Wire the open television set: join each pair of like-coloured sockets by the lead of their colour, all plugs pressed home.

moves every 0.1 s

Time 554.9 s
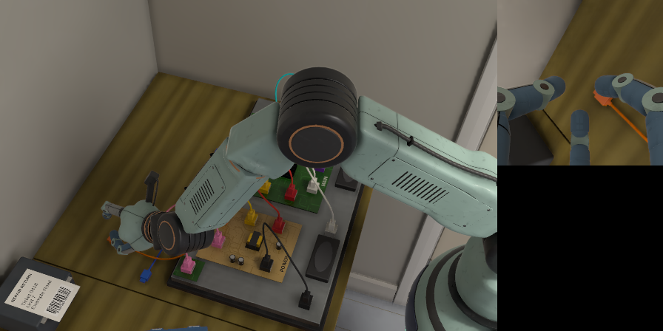C550 R437752420437561548561577482032t500476647i521512647m479512647e525644386

R500537499
R501523500
R501507500499500500500
hold
hold
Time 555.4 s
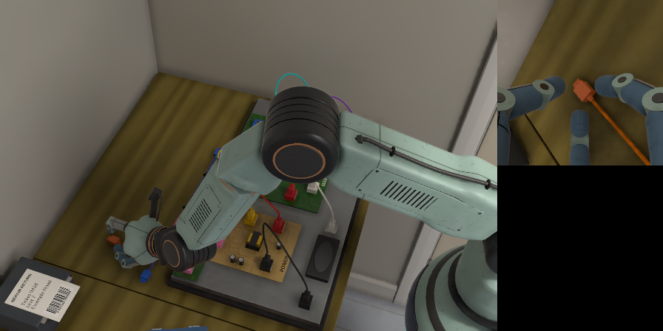C550 R437765420436561548560578482032t500476647i521512647m479512647e521651387

R498505499500503500500t500505500i495498500m505497500
R496509498501506500500
R498510498t500505500i495498500m505497500
R499508499t500505500i495497500m505497500
R500507501t500505500i496497500m505497500
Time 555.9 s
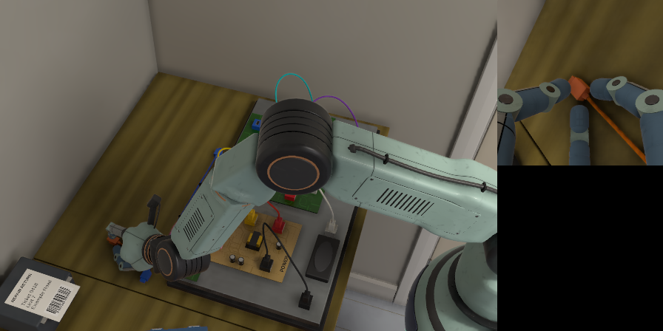C550 R436768419439560551559578479019t500482647i516509647m485507647e519656385

R500506501t500505500i495497500m505499500
R500505501t500505500i495497500m505500500
R500505501t500505500i495497500m505501501
R500505501500501500500t500505500i495497500m505501501
Rt500505500i495497500m505502501
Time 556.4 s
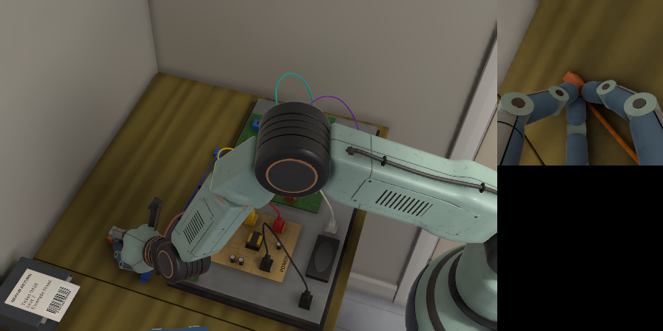C550 R436770419439560551559578479004t500489647i510505647m492501646e519657385

R500504501t500506499i494498499m506501500
Rt500502499i494497499m502503500
Ri493497499
R500503501
R500500501t500509496i492497495m509500496
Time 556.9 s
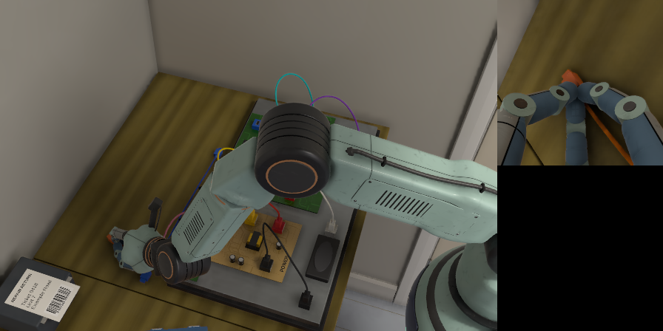C550 R436770419439560552559578478001t500489648i506502648m492499647e519657385

R500497500t500510495i491496493m511499495
R500493500i492496494
R500489500t500508496
R500485500
R500482500t500507497
